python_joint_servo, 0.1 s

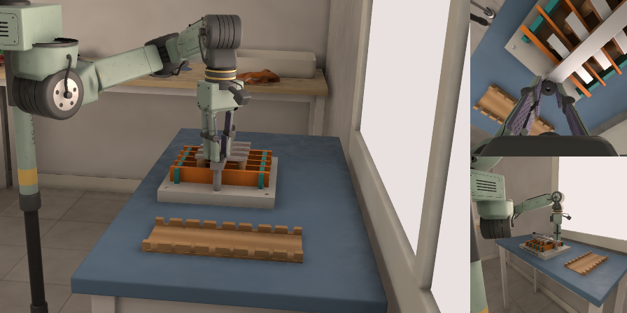R joints -63 96 70 126 -107 -103 160, 591 -2 116, 0 0 -100, 72 70 0, 24. Torso joints 603. Base. Camera 728 -1208 468, -8 95 -29, 99 9 4
arm.servo_j([-1.098, 1.676, 1.214, 2.196, -1.870, -1.792, 2.789])
arm.gripper.move(0.024)
torso.move(0.603)
base.move(0.000, 0.000, 0.000)

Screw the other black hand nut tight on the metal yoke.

arm.servo_j([-1.096, 1.676, 1.214, 2.197, -1.870, -1.793, 2.793])
arm.gripper.move(0.014)
